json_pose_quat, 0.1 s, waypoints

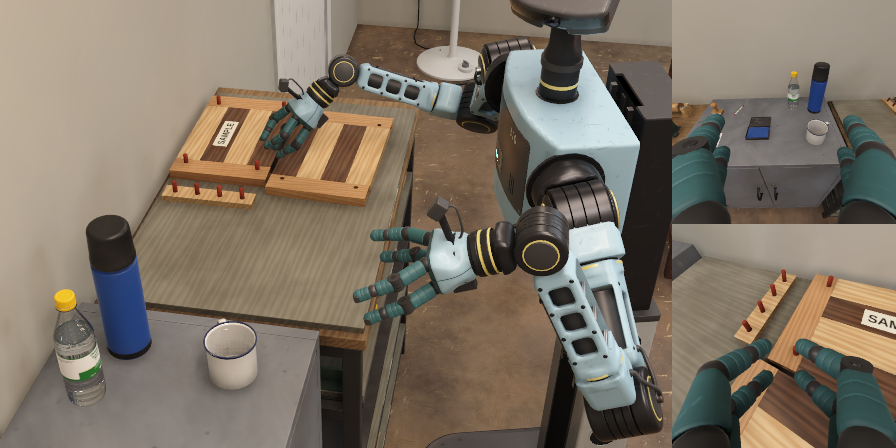R 516 -445 102, 72 23 -66, 22 -97 -10, 22, tips 19 -20 131, 19 19 131, -19 19 131, -19 -19 131. L 386 373 407, 90 -24 -38, -27 -96 -4, 112, tips 19 66 131, 19 -66 131, -19 -66 131, -19 66 131. Base. Camera 507 1335 1222, -6 -80 -60, -100 8 -1
{"right": {"position": [0.516, -0.445, 0.102], "rotation": [0.092, -0.907, -0.078, -0.403], "gripper": 0.022, "thumb": [0.019, -0.020, 0.131], "index": [0.019, 0.019, 0.131], "middle": [-0.019, 0.019, 0.131], "ring": [-0.019, -0.019, 0.131]}, "left": {"position": [0.386, 0.373, 0.407], "rotation": [0.060, 0.821, -0.123, 0.555], "gripper": 0.112, "thumb": [0.019, 0.066, 0.131], "index": [0.019, -0.066, 0.131], "middle": [-0.019, -0.066, 0.131], "ring": [-0.019, 0.066, 0.131]}, "base": [0.000, 0.000, 0.000]}

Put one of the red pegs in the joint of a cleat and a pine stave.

{"right": {"position": [0.568, -0.375, 0.100], "rotation": [0.090, -0.890, -0.175, -0.410], "gripper": 0.023, "ring": [-0.019, -0.020, 0.131]}, "left": {"position": [0.386, 0.373, 0.408], "rotation": [0.061, 0.820, -0.123, 0.556]}, "base": [0.000, 0.000, -0.001]}
